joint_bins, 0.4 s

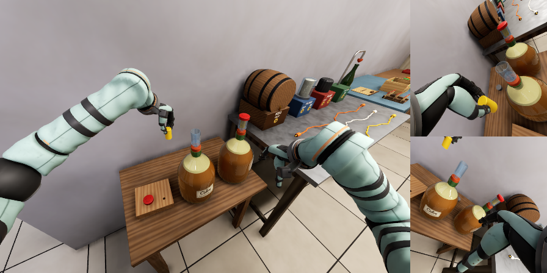R joints 35 55 -1 144 118 -150 115, 385 -256 1041, 0 0 -100, 100 0 0, 81, tips 13 -10 103, 18 89 104, 3 90 105. L joints 82 36 -44 87 90 -99 62, 585 39 1078, 0 0 -100, -88 47 0, 17, tips 13 -23 105, 17 -53 106, 3 -51 105. Torso joints 249. Base. Camera 145 -16 1387, 77 -14 -63, -17 -99 2

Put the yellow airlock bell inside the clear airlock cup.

128 128 128 128 128 128 128 255 128 128 128 128 128 128 128 128 128 162 92 120 85 127 124 135 6 128 128 128 128 128 128 128 128 128 128 128 128 128
